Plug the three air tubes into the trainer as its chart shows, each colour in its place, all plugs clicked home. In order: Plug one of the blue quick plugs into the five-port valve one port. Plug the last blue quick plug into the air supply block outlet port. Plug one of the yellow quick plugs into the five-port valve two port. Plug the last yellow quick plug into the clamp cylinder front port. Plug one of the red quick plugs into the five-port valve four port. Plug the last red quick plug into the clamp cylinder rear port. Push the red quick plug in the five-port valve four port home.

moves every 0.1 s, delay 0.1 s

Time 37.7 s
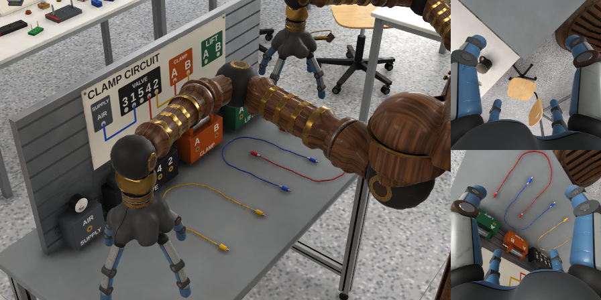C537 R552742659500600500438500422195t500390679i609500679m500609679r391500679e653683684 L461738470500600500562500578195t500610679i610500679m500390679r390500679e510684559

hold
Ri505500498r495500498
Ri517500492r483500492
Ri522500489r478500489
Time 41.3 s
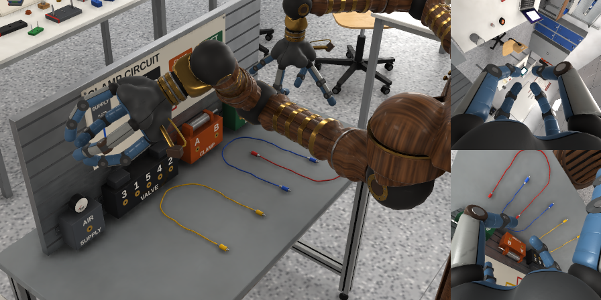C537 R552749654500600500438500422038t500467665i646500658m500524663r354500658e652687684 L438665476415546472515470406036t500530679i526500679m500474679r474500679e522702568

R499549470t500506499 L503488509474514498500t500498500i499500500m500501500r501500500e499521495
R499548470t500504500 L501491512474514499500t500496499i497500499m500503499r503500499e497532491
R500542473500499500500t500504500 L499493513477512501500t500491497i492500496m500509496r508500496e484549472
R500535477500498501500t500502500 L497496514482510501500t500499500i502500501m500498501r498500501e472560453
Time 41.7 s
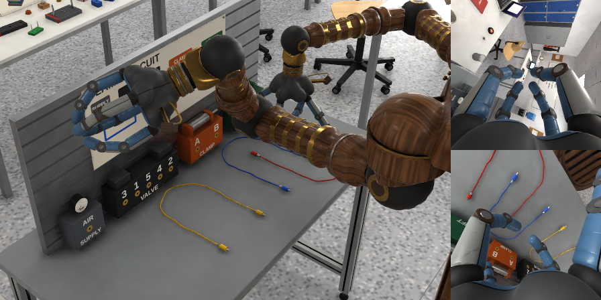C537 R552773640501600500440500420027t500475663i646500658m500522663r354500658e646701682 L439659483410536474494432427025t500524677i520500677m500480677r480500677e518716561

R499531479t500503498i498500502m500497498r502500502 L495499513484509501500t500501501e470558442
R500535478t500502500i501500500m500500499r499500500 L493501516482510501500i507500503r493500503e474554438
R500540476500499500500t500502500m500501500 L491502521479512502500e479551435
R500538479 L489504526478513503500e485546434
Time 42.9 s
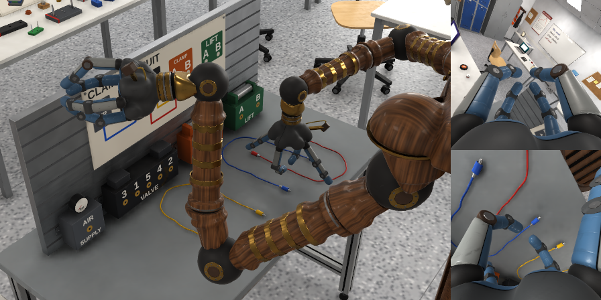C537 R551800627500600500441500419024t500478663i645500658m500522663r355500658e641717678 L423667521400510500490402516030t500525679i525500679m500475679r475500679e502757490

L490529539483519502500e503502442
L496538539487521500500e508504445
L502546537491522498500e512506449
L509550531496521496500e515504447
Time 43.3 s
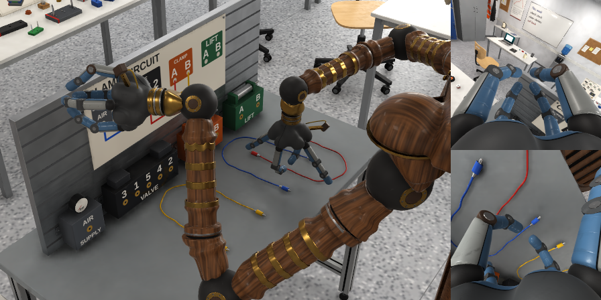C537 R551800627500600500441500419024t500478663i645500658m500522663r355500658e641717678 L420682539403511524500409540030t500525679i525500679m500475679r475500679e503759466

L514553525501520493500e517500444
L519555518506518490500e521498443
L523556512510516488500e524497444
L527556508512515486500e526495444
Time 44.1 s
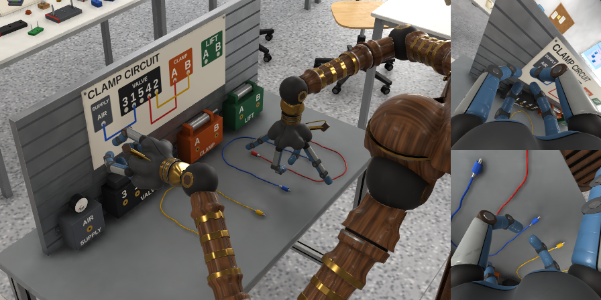C537 R551800627500600500441500419024t500478663i645500658m500522663r355500658e641717678 L439732553429522567486403518030t500525679i525500679m500475679r475500679e526761422

L531556500516511483500e528487461
L531556499516511483500e520479462
L530557498516511483500e514479468
L530557499516511484500e507479475
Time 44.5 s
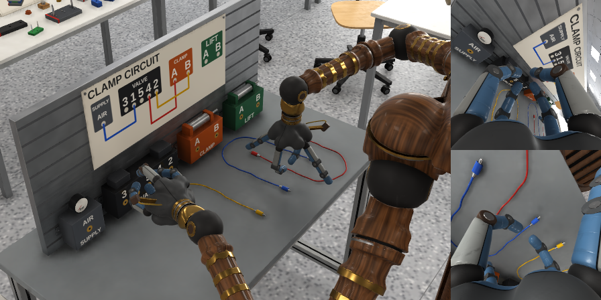C537 R551800627500600500441500419024t500478663i645500658m500522663r355500658e641717678 L453756554445519582465406498030t500525679i525500679m500475679r475500679e541760408

L530554500516510485500e495476481
L525546499513509486500
L520536499509508489500e481479493
L511519499505504494500e485486497
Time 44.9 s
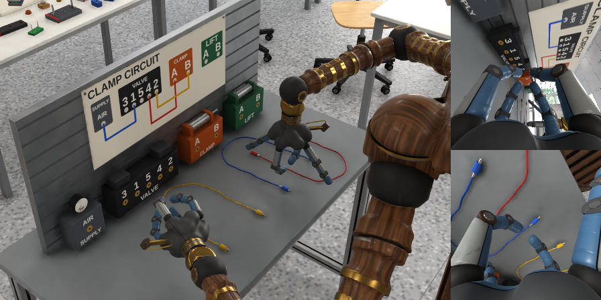C537 R551800627500600500441500419024t500478663i645500658m500522663r355500658e641717678 L466780554461509592444419484030t500525679i525500679m500475679r475500679e542752399

L504506499e491493500
L502500500500501500500e494496501
Le496498501
hold
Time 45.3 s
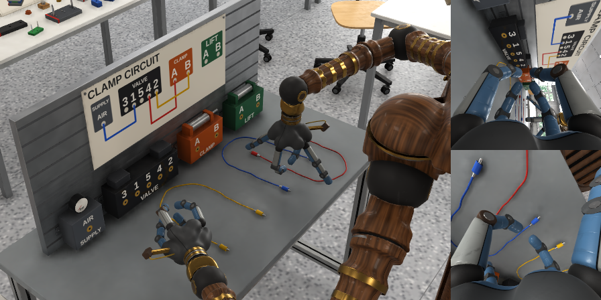C537 R551800627500600500441500419024t500478663i645500658m500522663r355500658e641717678 L467782554462508592443420484030t500525679i525500679m500475679r475500679e540750399

hold
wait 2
R502499501 L502498500
R503499501 L503497501
hold
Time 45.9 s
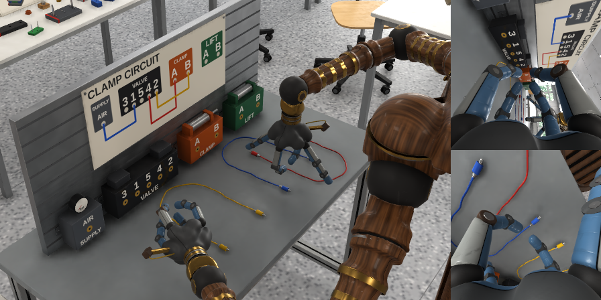C537 R551800627500600500441500419024t500478663i645500658m500522663r355500658e641717678 L467781554462508592443420484030t500525679i525500679m500475679r475500679e540750399

hold
hold
R501514491500499500500
R502528482
R502533480
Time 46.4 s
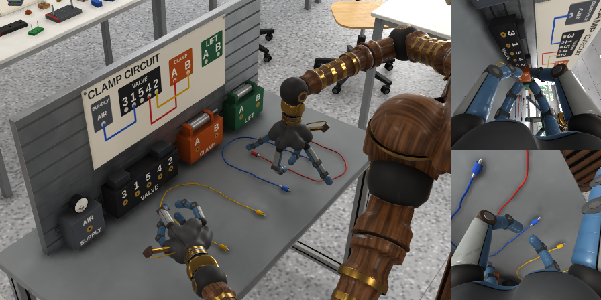C537 R551805624500600500442500419024t500478663i645500658m500522663r355500658e640721676 L467781554462508592443420484030t500525679i525500679m500475679r475500679e540750399

R502532483e491517492
R501526490
R501518497
R502509500
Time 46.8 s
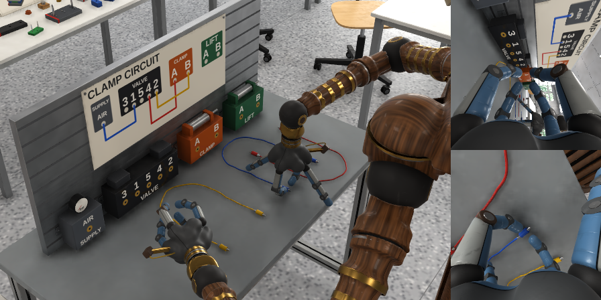C537 R551816619500600500442500419024t500478663i645500658m500522663r355500658e637727674 L467781554462508592443420484030t500525679i525500679m500475679r475500679e540750399

hold
hold
Rt500499501
Rt500501501m500499501
R502501500t500504501m500496501 L501499500
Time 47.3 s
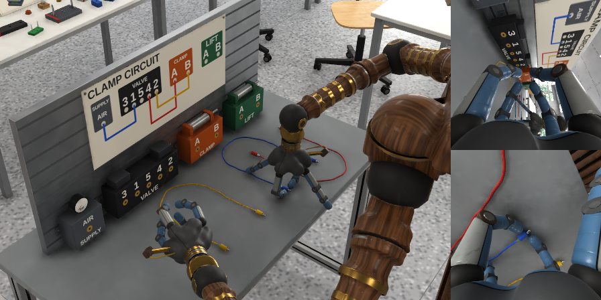C537 R551818619500600500442500419023t500479662i645500658m500521662r355500658e638728674 L467781554462508592443420484030t500525679i525500679m500475679r475500679e540750399

hold
R501501500t500504501m500496501
Rt500504501m500496501
Rt500504501m500496501
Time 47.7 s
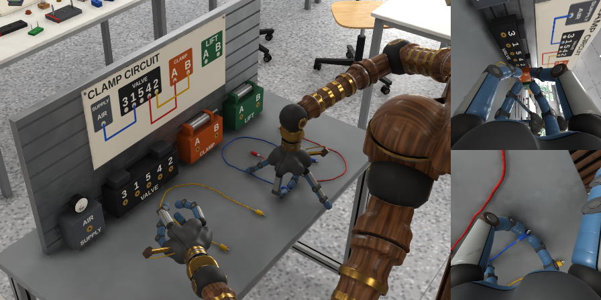C537 R551818619500600500442500419012t500485662i645500658m500516662r355500658e638728674 L467781554462508592443420484030t500525679i525500679m500475679r475500679e540750399

Rt500504501m500496501
Rt500500499m500499499
Rt500502498i498500502m500496497r502500502
Rt500504496i494500505m500493494r506500505
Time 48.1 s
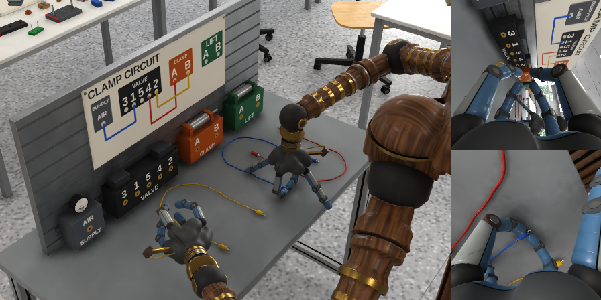C537 R551818618500600500442500419009t500486662i645500658m500515663r355500658e637727674 L467781554462508592443420484030t500525679i525500679m500475679r475500679e540750399

R502500501i490500508m500492495r510500508
R502495500i491500507
R502488500i492500506m500493496
R501476500i492500506r508500506
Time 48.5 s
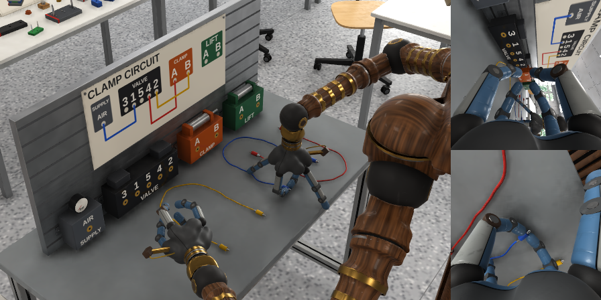C537 R551816619500600500442500419008t500487662i635500667m500514662r363500665e638727674 L467781554462508592443420484030t500525679i525500679m500475679r475500679e540750399

R499466499501502499500i492500505r508500506
R494466497504512496500i494500504r508500505
R487473496506523492500r508500505e462489492
R483482495507527490500i496500502e455493487
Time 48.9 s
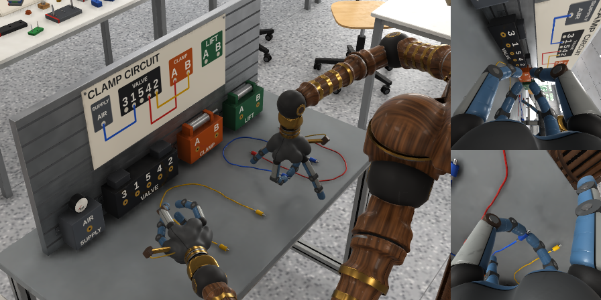C537 R550804618504600504432505427008t500487662i627500672m500514662r371500671e634722675 L467781554462508592443420484030t500525679i525500679m500475679r475500679e540750399

R483489496507528490500i497500501r507500504e456497484
R484493496506528490500e460501482
R484494496505528490500i496500502e460491483
R484495496504528489500i494500503r503500501e461484484
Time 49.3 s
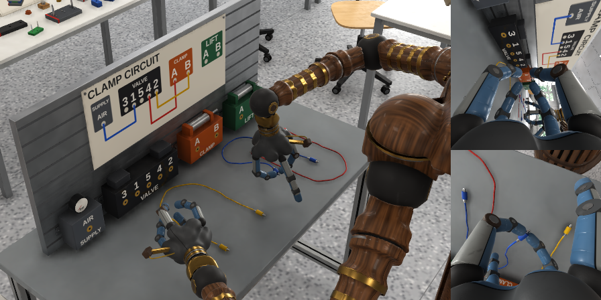C537 R542799616522597507410523463008t500487662i624500673m500514662r378500675e616721669 L467781554462508592443420484030t500525679i525500679m500475679r475500679e540750399

R484495497503527489500e464480485
R484495498501527489500i496500502r502500501e469484485
R484495498500528489500i497500501r503500501e475495484
R485496498498528489500e480505484
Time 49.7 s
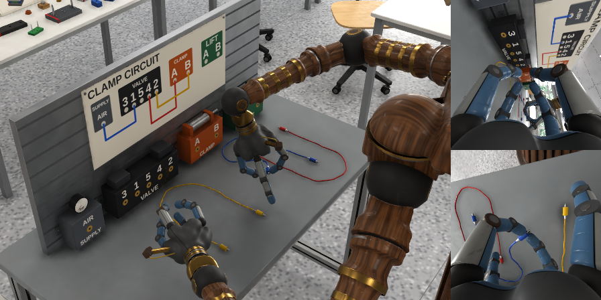C537 R535797615540591497409540504008t500487662i618500676m500514662r381500676e601713662 L467781554462508592443420484030t500525679i525500679m500475679r475500679e540750399

R485496498497527490500
R485495499496527490500
R486496499495528490500
R486496498494528491500
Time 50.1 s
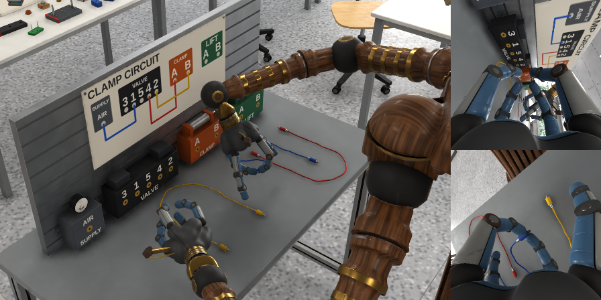C537 R527794613549582469430558541008t500487662i616500677m500514662r384500677e594718655 L467781554462508592443420484030t500525679i525500679m500475679r475500679e540750399

R487495498493527492500e497511494
R487495498492527492500e502511496
R487495499491528493500e507514500
R488495499490528495500e514517504
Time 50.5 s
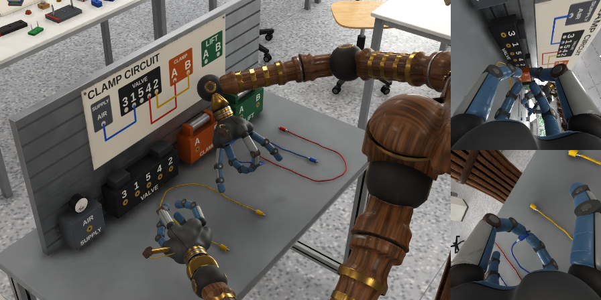C537 R521792611542572444456570557008t500487662i616500677m500514662r384500677e594722654 L467781554462508592443420484030t500525679i525500679m500475679r475500679e540750399

R489495499490526496500e518517506
R494497499494517498500
R499499500498506500500 Le501504503
hold
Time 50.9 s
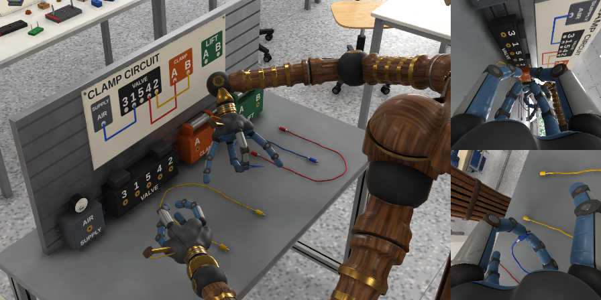C537 R516791610526563426478578559008t500487662i616500677m500514662r384500677e601728656 L467781554462508592443420484030t500525679i525500679m500475679r475500679e540750399

Le502505503
hold
Le501504503
hold
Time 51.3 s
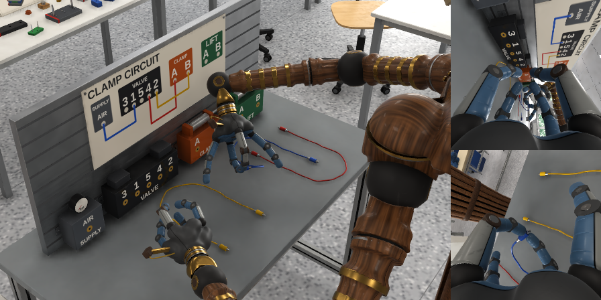C537 R516791610526563426478578559008t500487662i616500677m500514662r384500677e601728656 L467781554462508592443420484030t500525679i525500679m500475679r475500679e542752399

Le501504502
hold
Le501504503
hold
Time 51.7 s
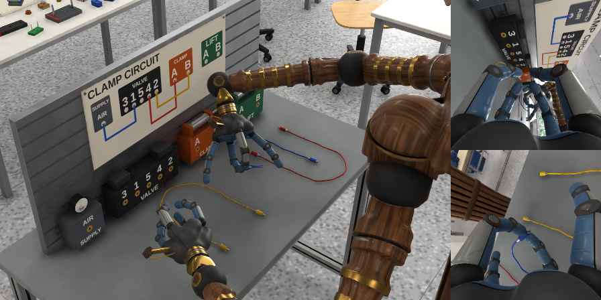C537 R516791610526563426478578559008t500487662i616500677m500514662r384500677e601728656 L467781554462508592443420484030t500525679i525500679m500475679r475500679e544754400

Le500503503
hold
Le501504503
hold
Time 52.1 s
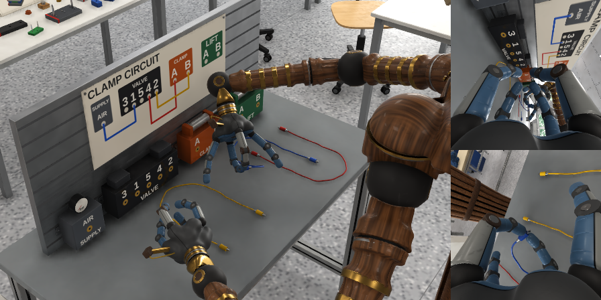C537 R516791610526563426478578559008t500487662i616500677m500514662r384500677e601728656 L467781554462508592443420484030t500525679i525500679m500475679r475500679e545754400

Le501504503
hold
Le502505503
hold
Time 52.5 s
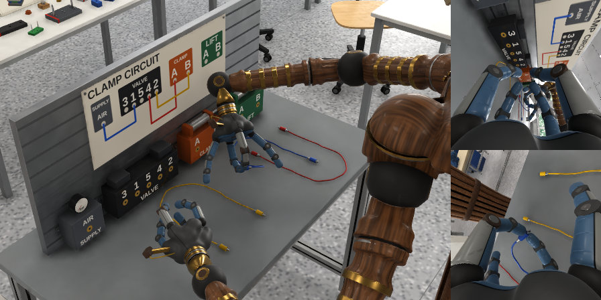C537 R516791610526563426478578559008t500487662i616500677m500514662r384500677e601728656 L467781554462508592443420484030t500525679i525500679m500475679r475500679e546756401

R501499500500501500500 L502499501e502505504
R497497499496509499500 L510500511502500498500e503511509
R492496498492520498500 L522502526504500497500e504519517
R490495498489527499500e534533505 L533503540506500496500
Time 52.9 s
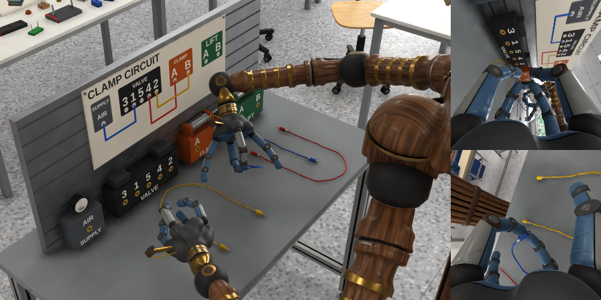C537 R513790609515558420488581557008t500487662i616500677m500514662r384500677e606731658 L471782559463506593440422481030t500525679i525500679m500475679r475500679e549761404

R489495498488529500500e541537504 L540504547507500494500
R490496498489526501500 L538504545507500494500
R492495498491521502500 L531503537506500496500
R493496497492519502500 L527504531505500496500
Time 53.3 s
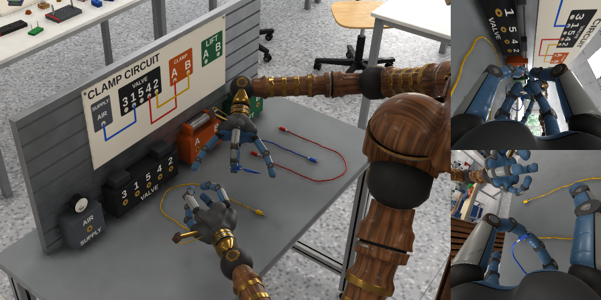C537 R507788608483545412507589545008t500487662i616500677m500514662r384500677e623745659 L486783578463500593435429474030t500525679i525500679m500475679r475500679e555775418

R492496496491521503500 L526503530505500496500e510520526
R490495495489525504500 L526503530505500496500e507517526
R490495496490525504500 L523502526504500497500e506514523
R492496496491522504500 L513500515
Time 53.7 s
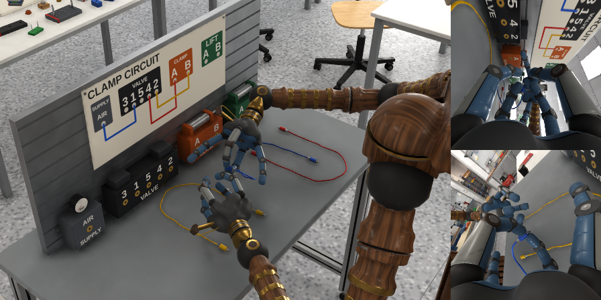C537 R502786607452532418515595528008t500487662i616500677m501514662r384500677e639759655 L496785591462495593431435469030t500525679i525500679m500475679r475500679e560783428

R494497497494515503500 L504500503
R497498498
hold
hold
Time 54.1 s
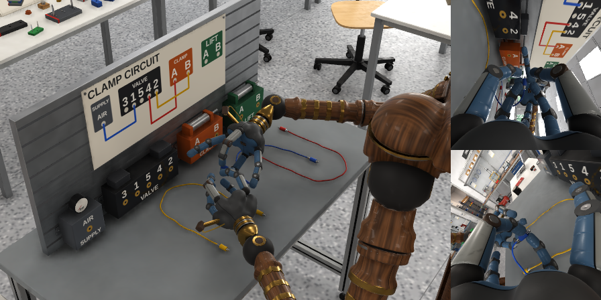C537 R499785606441527424516596521008t500487662i616500677m501514662r384500677e645765651 L497785591462495593431435469030t500525679i525500679m500475679r475500679e560783429

R501499500500501501500
hold
R502499499 L501499499
hold
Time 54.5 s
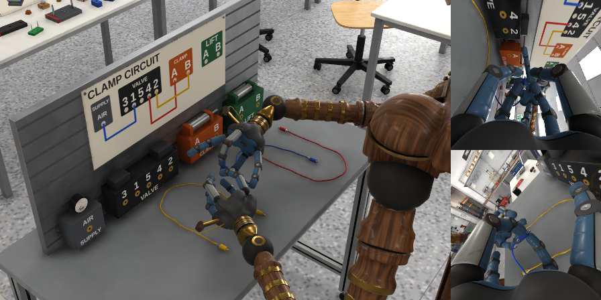C537 R499785606440526424516596521008t500487662i616500677m501514662r384500677e645765650 L497785592462496593431435469030t500525679i525500679m500475679r475500679e560783428

hold
R501499499
R501499498
hold
hold
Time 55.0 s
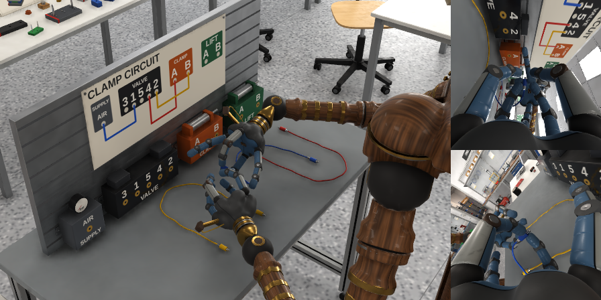C537 R499785606441526424516596521008t500487662i616500677m501514662r384500677e645765650 L497785591462496593431435469030t500525679i525500679m500475679r475500679e560783428

hold
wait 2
L509501508
L516502516e488501510
L516501517e481499509
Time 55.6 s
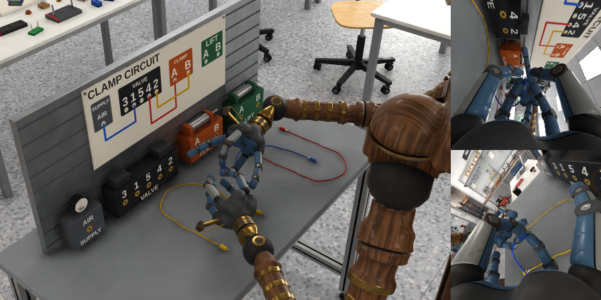C537 R499785606441526424516596521008t500487662i616500677m501514662r384500677e645765650 L498785593463496593431435469030t500525679i525500679m500475679r475500679e560783429

L514500514e479497508
L512499512e480496507
L509498509e484497507
Ri499500500m498493495r501500500 L505499505e491499505
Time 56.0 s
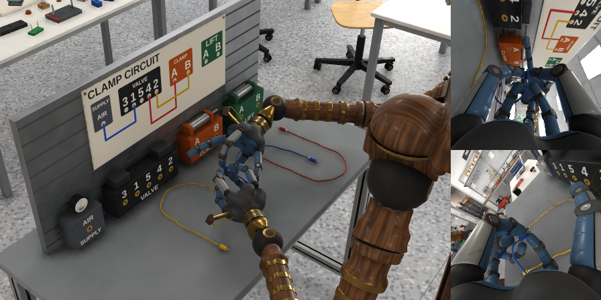C537 R499785606441526424516596521008t500487662i616500677m501514662r384500677e645765650 L505785600462495593431435469030t500525679i525500679m500475679r475500679e550782433

L503499501e496500503
Le498500502
hold
hold
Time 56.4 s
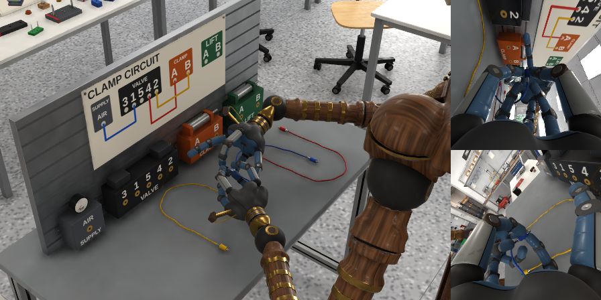C537 R499785606441526424516596521007t500487662i615500677m499514662r385500677e645765650 L506785601462496593431435469030t500525679i525500679m500475679r475500679e549782433

hold
L500499499
Rm500493496
hold
L501500499
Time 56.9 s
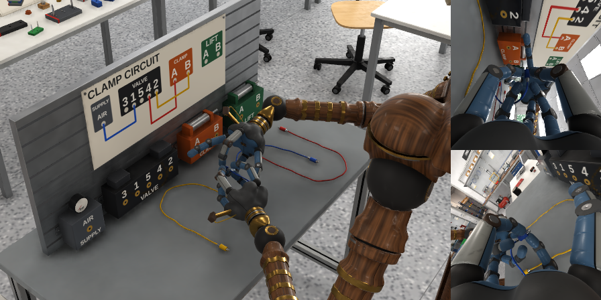C537 R499785606441526424516596521007t500487662i615500677m500514662r385500677e645765650 L505785601462496593431435469030t500525679i525500679m500475679r475500679e549782433

hold
hold
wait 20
L501498499t500497500i496500500m500504500r504500500e496498501
L501496499501500500500t500496500i495500500m500505500r505500500e493497500
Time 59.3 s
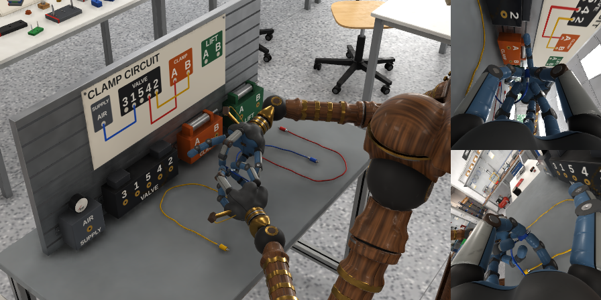C537 R499785606441526424516596521007t500487662i615500677m500514662r385500677e645765650 L505785601462496593431435469030t500525679i525500679m500475679r475500679e550782433

Lt500496500i495500500r505500500e494498501
Rm501493495 Lt500496500i495500500m500505500r505500500
Lt500496500i495500500m500505500r505500500
Lt500496500i495500500m500505500r505500500
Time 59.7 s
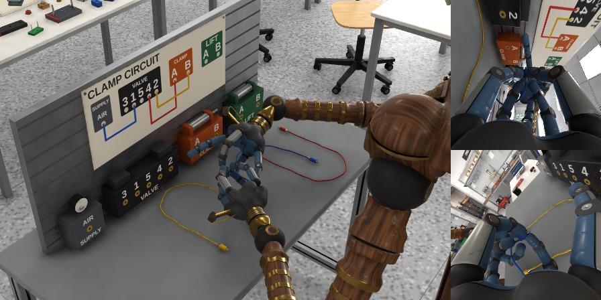C537 R499785606441526424516596521007t500487662i615500677m500514662r385500677e645765650 L505785601462495593431435468021t500521679i520500679m500480679r480500679e548781433

Lt500496501i494500500m500506500r506500500
Lt500496501i494500500m500506500r506500500
Lt500495500i494500500m500503500r506500500
Lt500494499i494500499m500500499r501500499
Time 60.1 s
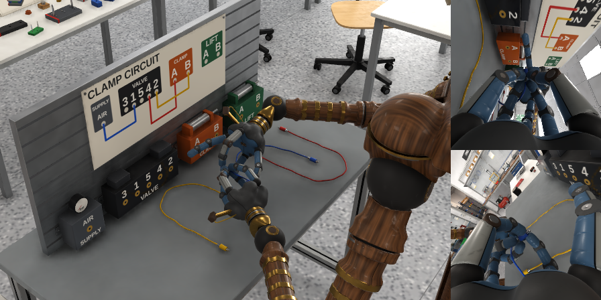C537 R499785606440526424516596521007t500487662i615500677m501514662r385500677e645765650 L505785601462495593431435468010t500516679i514500680m500485680r486500680e548781433

Lt500494500i493500500
Lt500494500i498500499
Lt500495499
Lt500493496i488501494m500512495r512500495
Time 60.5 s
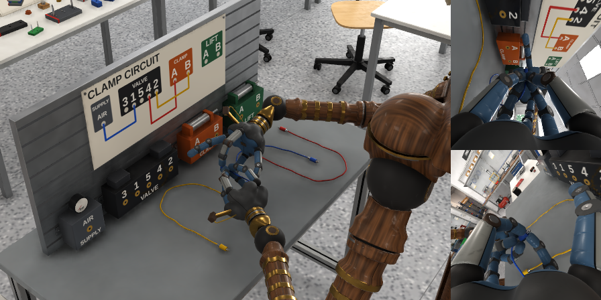C537 R499785606441526424516596521007t500487662i615500677m501513662r385500677e645765650 L505785601462495593431435468007t500510680i510499681m500484680r485500680e548781433

Li487501494
Lt500494496
Lt500494496i488501493m499511494r511500494
L501499500t500493496i486501493m499513493r512500493
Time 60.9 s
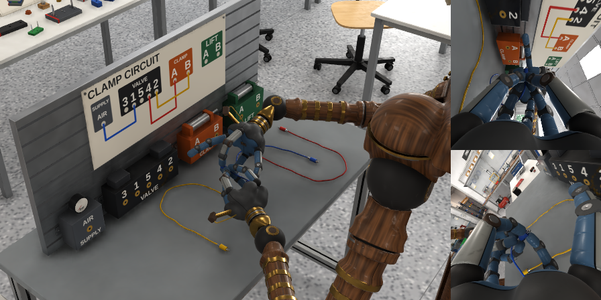C537 R499785606440526424516596521007t500486662i615500677m501513661r385500677e645765650 L505785601462495592431435468002t500508679i508499680m501486680r488500680e548781433

Rt500503498m499495497 Lt500492496i485501492r514500493
Rt500501499m500498499 Lt500492495i484501491m499515492r515499492
Rt500499500m500501500 Lt500491495i483501490m499516491r516499491
Rt500499500 Lt500490494i481501489m499517490r517499490
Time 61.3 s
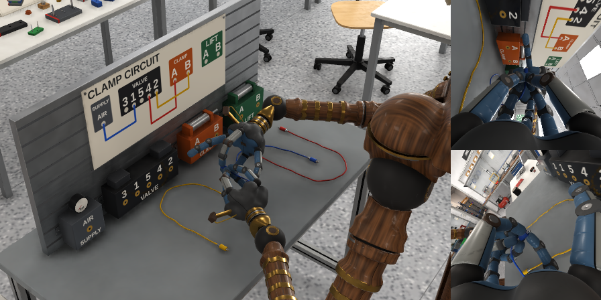C537 R499785606440526424516596521009t500485662i615500677m501514662r385500677e645765650 L505785601462495592431435468001t500507678i508499680m501486680r488501680e548781432

Rt500498500m500502500 Li480501488m499518489r518499489
Rt500498500m500503500 Lt500489493i478501487m499519488r519499488
Rt500494500i507500497m499506500r493500497 Lt500488493i477501487m499520488r520499488
Ri519500490m499506501r481500490 Lt500488492i476501485m498521487r521499487
